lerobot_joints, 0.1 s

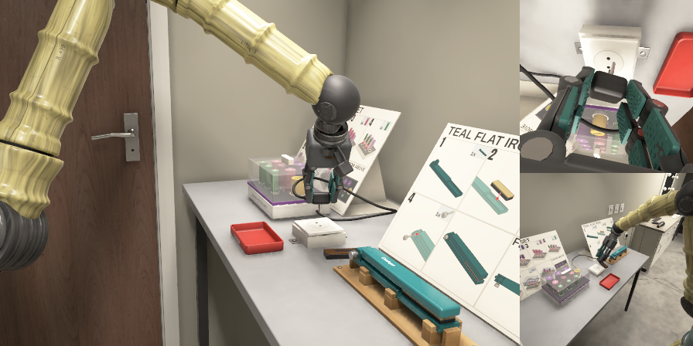R joints 158 11 -78 112 57 -67 -120, 390 -744 975, 50 11 -86, -22 98 0, 39. Torso joints 410. Camera -579 -791 1240, 96 18 -23, 18 -98 1
{"j1.pos": 157.6, "j2.pos": 10.9, "j3.pos": -77.7, "j4.pos": 111.8, "j5.pos": 57.0, "j6.pos": -67.1, "j7.pos": -120.2, "grip.pos": 35, "t1.pos": 410.1}

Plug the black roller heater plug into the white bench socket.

{"j1.pos": 156.2, "j2.pos": 13.8, "j3.pos": -78.6, "j4.pos": 110.0, "j5.pos": 60.9, "j6.pos": -74.5, "j7.pos": -129.0, "grip.pos": 26, "t1.pos": 410.5}
